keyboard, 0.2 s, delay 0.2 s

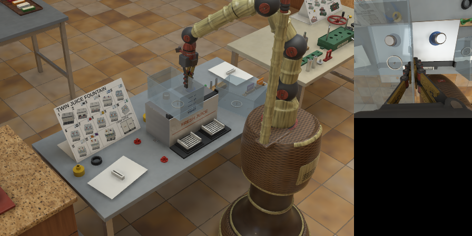R 64 1312 2008, -2 100 -2, 74 3 67, 3. Base. Camera 1616, 1 61 79, 100 -1 0

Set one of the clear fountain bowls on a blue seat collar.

> f5 x3
